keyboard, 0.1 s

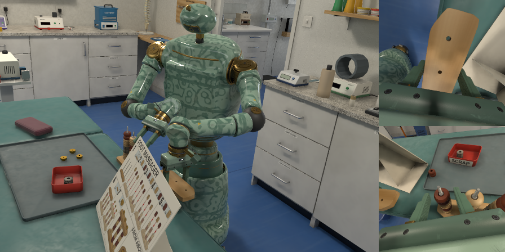R -143 623 1330, -52 58 -63, -78 -2 63, 50. L 5 673 1121, 0 100 0, -83 0 -55, 68. Base. Camera 1463, 3 37 93, 100 -8 0

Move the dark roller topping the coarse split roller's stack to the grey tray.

R> d6 r10 w8 L> x5
